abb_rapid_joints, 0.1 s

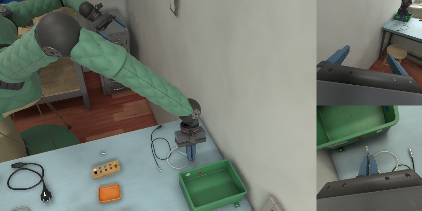R joints -29 137 -19 95 -64 46 107, 639 -813 42, -6 -35 -94, -98 19 -1, 5. L joints 75 47 -71 137 -132 45 28, 625 -33 195, 50 -78 -37, -86 -44 -25, 110. Torso joints 464. Camera 251 -1296 936, 31 63 -71, 90 -44 1
T_ROB_R: MoveAbsJ [-28.7,136.8,-19.4,95.0,-63.8,46.5,106.7], vmax, fine, tool0;
T_ROB_R: g_MoveTo 4.8;
T_ROB_L: MoveAbsJ [75.3,47.3,-70.8,136.5,-132.5,45.4,27.9], vmax, fine, tool0;
T_ROB_L: g_MoveTo 110.0;
Set_torso [463.7];

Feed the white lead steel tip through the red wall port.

T_ROB_R: MoveAbsJ [-29.5,135.9,-17.8,94.5,-67.5,47.6,106.9], vmax, fine, tool0;
T_ROB_R: g_MoveTo 0.0;
T_ROB_L: MoveAbsJ [75.2,47.4,-70.8,136.6,-132.5,45.3,27.9], vmax, fine, tool0;
